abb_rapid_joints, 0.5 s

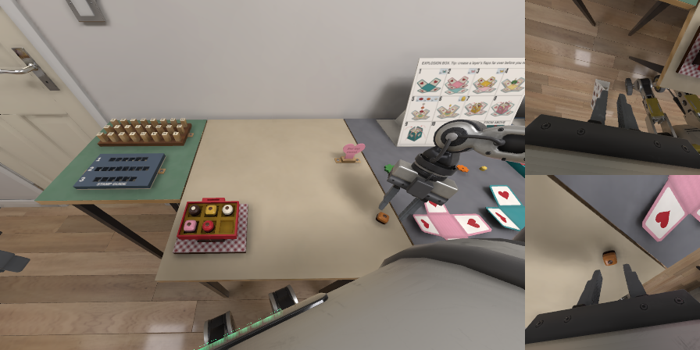R joints 72 108 -96 119 -79 74 -116, 207 -424 856, -16 26 -95, -85 -53 0, 39. L joints 88 86 -85 128 -88 92 -157, 321 339 956, 0 0 -100, -33 -94 0, 18. Torso joints 398. Base. Head -20 50. Camera 112 -26 1266, 60 -22 -77, -34 -94 0
T_ROB_R: MoveAbsJ [71.7,108.2,-96.4,118.7,-79.1,73.6,-116.4], vmax, fine, tool0;
T_ROB_R: g_MoveTo 38.5;
T_ROB_L: MoveAbsJ [88.4,85.5,-85.4,127.6,-88.4,92.3,-157.1], vmax, fine, tool0;
T_ROB_L: g_MoveTo 18.1;
Set_torso [397.5];
Set_base [0.0,0.0,0.0];
Set_head [-19.9,50.1];

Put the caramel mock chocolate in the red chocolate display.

T_ROB_R: MoveAbsJ [69.6,105.6,-99.4,117.6,-81.1,69.1,-117.4], vmax, fine, tool0;
Set_base [0.1,0.0,0.0];
Set_head [-19.7,50.1];
